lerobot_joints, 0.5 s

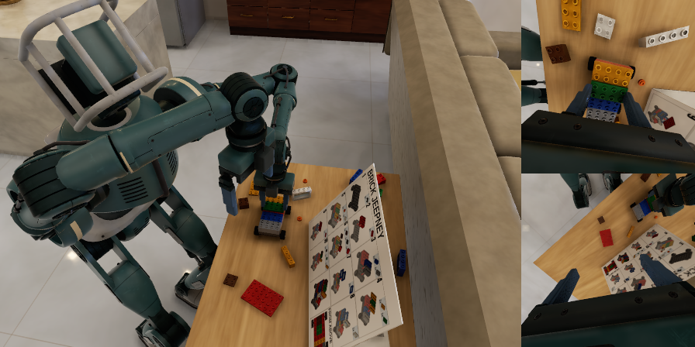R joints 136 6 -105 72 -44 97 -117, 416 15 401, 0 0 -100, 0 100 0, 110. L joints 83 68 -95 133 81 -84 -3, 323 243 73, 0 -1 -100, 93 36 0, 57. Torso joints 281. Base. Camera 723 -373 929, -42 58 -70, 83 56 -3
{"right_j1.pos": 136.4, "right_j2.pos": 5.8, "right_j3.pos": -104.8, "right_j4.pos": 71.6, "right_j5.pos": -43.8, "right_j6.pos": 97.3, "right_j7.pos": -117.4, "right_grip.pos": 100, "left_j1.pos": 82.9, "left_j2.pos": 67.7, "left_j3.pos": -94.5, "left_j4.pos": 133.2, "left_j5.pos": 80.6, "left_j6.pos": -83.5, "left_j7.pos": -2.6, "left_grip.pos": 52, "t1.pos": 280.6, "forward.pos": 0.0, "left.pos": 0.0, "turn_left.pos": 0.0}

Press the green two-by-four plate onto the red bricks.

{"right_j1.pos": 136.0, "right_j2.pos": 5.2, "right_j3.pos": -104.9, "right_j4.pos": 70.5, "right_j5.pos": -43.8, "right_j6.pos": 97.6, "right_j7.pos": -117.8, "right_grip.pos": 100, "left_j1.pos": 79.6, "left_j2.pos": 67.8, "left_j3.pos": -96.3, "left_j4.pos": 131.6, "left_j5.pos": 77.1, "left_j6.pos": -80.8, "left_j7.pos": -3.7, "left_grip.pos": 42, "t1.pos": 279.7, "forward.pos": 0.1, "left.pos": 0.0, "turn_left.pos": 0.0}
